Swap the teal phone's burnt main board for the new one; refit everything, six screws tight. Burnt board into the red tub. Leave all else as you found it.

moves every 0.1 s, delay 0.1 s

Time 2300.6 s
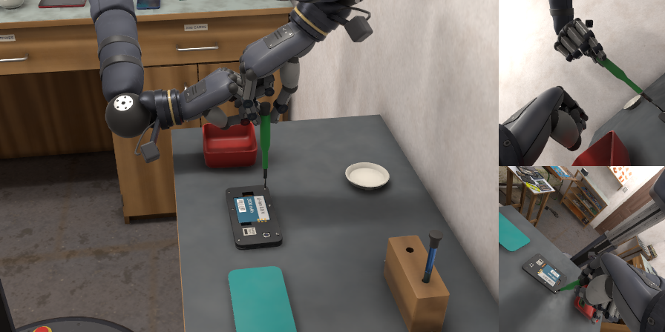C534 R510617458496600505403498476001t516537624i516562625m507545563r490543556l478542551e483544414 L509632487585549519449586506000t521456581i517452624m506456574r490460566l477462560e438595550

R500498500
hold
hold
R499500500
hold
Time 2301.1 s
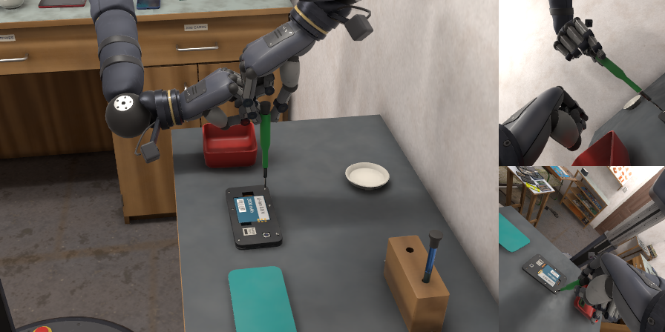C534 R509617458496600505403498476001t516537624i516562625m507545563r490543556l478542551e483544414 L509632487585549519449586506000t521456581i517452624m506456574r490460566l477462560e438595550

hold
hold
R500502500
R500504500
hold
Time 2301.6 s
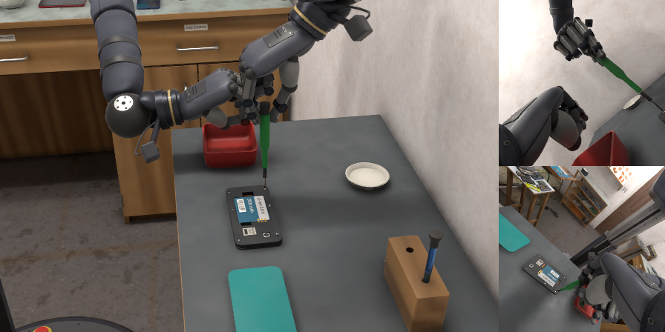C534 R509617458496600505403498476001t516537624i516562625m507545563r490543556l478542551e483544414 L509632487585549519449586506000t521456581i517452624m506456574r490460566l477462560e438594550

hold
R500500500
R500498500
hold
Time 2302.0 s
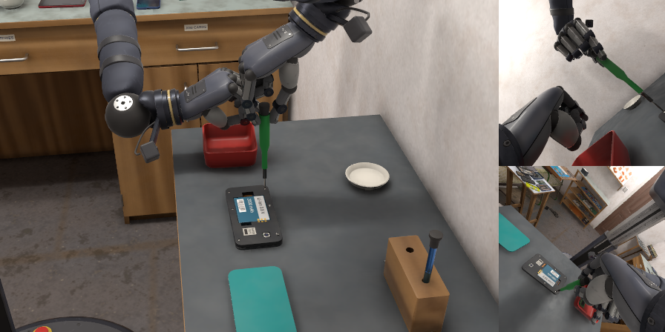C534 R509617458496600505403498476001t516537624i516562625m507545563r490543556l478542551e483544414 L509632487585549519449586506000t521456581i517452624m506456574r490460566l477462560e438595550

hold
hold
R500501500
R500502500t502517494i502482494
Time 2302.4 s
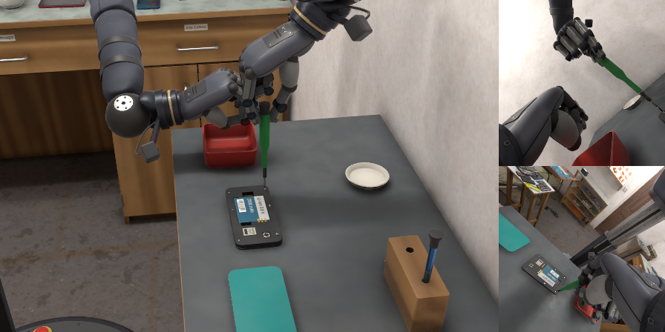C534 R509617458496600505403498476001t516537624i516562625m507545563r490543556l478542551e483544414 L509632487585549519449586506000t521456581i517452624m506456574r490460566l477462560e438595550

Re501497502
hold
hold
hold
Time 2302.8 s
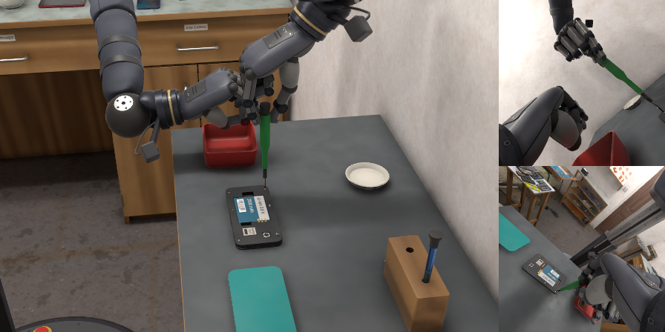C534 R509617458496600505403498476001t516537624i515561625m507545563r490543556l478542551e483543415 L509632487585549519449586506000t521456581i517452624m506456574r490460566l477462560e438594550

R500499499
R500498499
hold
hold
R500500501
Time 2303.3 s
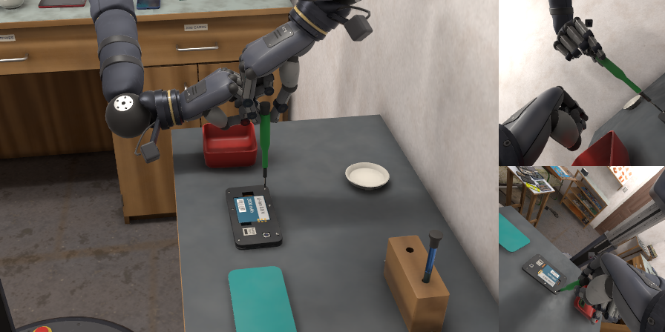C534 R509617458496600505403498476001t516537624i515561625m507545563r490543556l478542551e483543414 L509632487585549519449586506000t521456581i517452624m506456574r490460566l477462560e438594550

hold
hold
hold
R500499499
R500499498
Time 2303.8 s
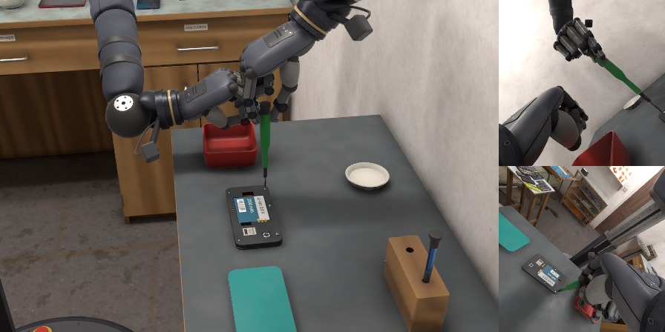C534 R509617458496600505403498476001t516537624i515561625m507545563r490543556l478542551e483543414 L509632487585549519449586506000t521456581i517452624m506456574r490460566l477462560e438594550

hold
R499501500
hold
hold
